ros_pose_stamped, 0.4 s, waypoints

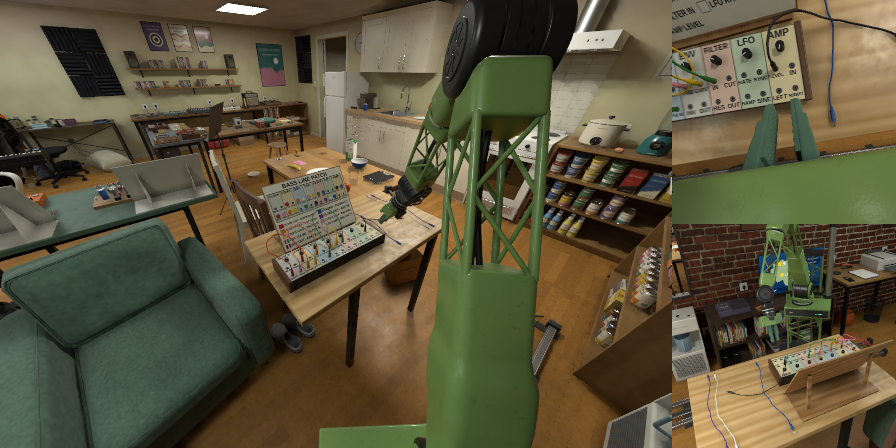R 825 -33 950, 41 29 -86, 61 -79 3, 18. Base. Head -2 35. Camera 28 192 1493, 82 -3 -57, -3 -100 0
pose: {position: {x: 0.8248, y: -0.0328, z: 0.9505}, orientation: {x: -0.912, y: -0.317, z: -0.251, w: 0.070}}
gripper: {position: 0.0181}
base: {forward: 0.0000, left: 0.0000, turn_left: 0.000}
head: {pan: -0.033, tilt: 0.606}

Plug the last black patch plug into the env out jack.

pose: {position: {x: 0.8825, y: -0.0684, z: 0.9510}, orientation: {x: -0.889, y: -0.444, z: -0.110, w: -0.025}}
base: {forward: -0.0001, left: 0.0000, turn_left: 0.000}
head: {pan: -0.035, tilt: 0.606}
